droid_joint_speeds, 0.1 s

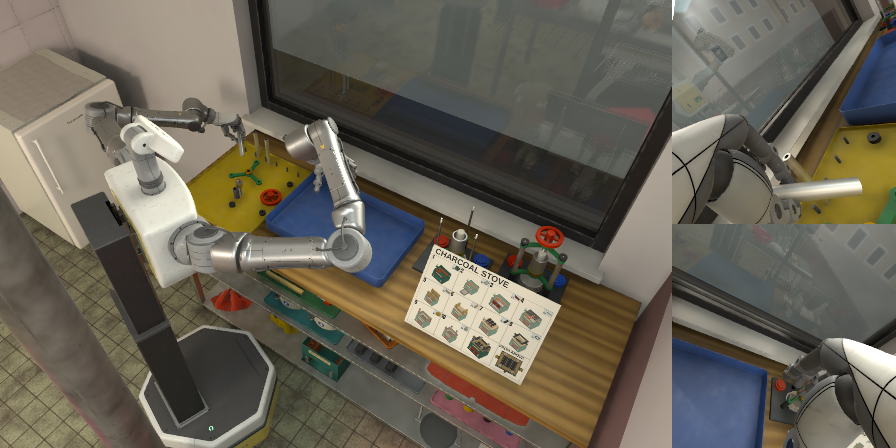R joints 82 66 -41 116 -103 100 -117, 533 -177 1255, 0 0 -100, 100 0 0, 104, tips 9 -10 133, 25 112 135, 6 113 135, -11 113 131. L joints -11 83 -8 113 72 -22 4, 546 520 955, 27 -10 -96, -90 33 -28, 2, tips 16 -37 134, 22 -62 136, 7 -48 68, -11 -47 60. Torso joints 774. Base. Camera -164 -1200 2407, 38 55 -74, 82 -58 -1

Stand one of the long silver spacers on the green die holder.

[0.00, 0.00, 0.00, 0.00, 0.00, 0.00, 0.00, 0.00, 0.000, 0.000, 0.000, 0.000, 0.000, 0.000, 0.000, 0.000, 0.000, 0.000, 0.000, 0.000, -0.33, 0.05, 0.33, 0.27, -0.62, 0.03, -0.02, 1.00, 0.010, 0.008, 0.000, 0.000, 0.000, 0.000, 0.000, 0.000, 0.000, 0.000, 0.000, 0.000, -0.001, 0.000, 0.000, 0.00]
